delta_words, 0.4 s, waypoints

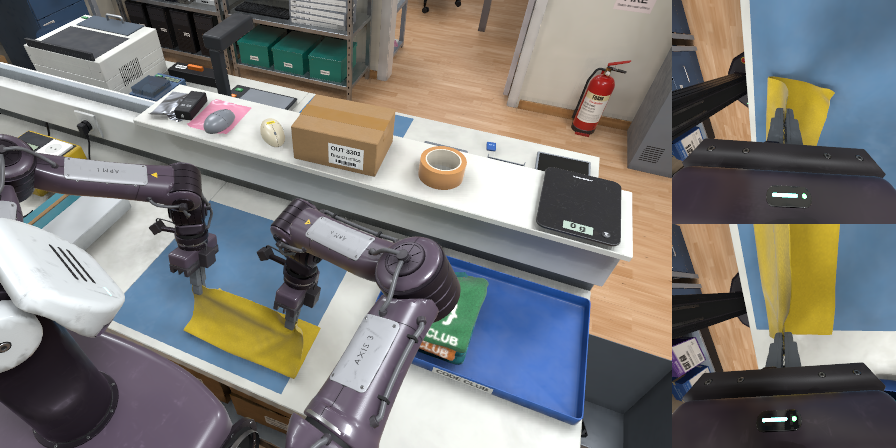R -104 861 544, -19 96 -21, 38 27 88, 2. L -322 862 637, -4 96 -27, 38 26 88, 2. Base. Camera 975, -1 72 70, 100 1 0

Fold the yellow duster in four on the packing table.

R right 12 down 28 away 26 tipnear 4 tipleft 2 close 2 L right 11 down 27 away 27 tipnear 4 tipleft 1 close 2 B500500500
